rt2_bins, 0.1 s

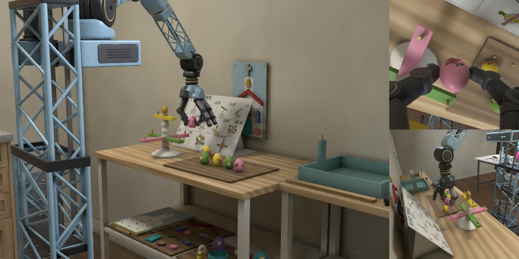R 751 407 165, 1 0 -100, 46 -89 1, 38, tips 0 -32 176, 30 102 173, 0 30 178, -30 102 173. Camera -668 -1558 527, 58 80 -16, 81 -59 -1

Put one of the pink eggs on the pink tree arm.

0 126 141 128 127 127 126 217 128 128 128 128 128 128 128 128 128 128 128 128
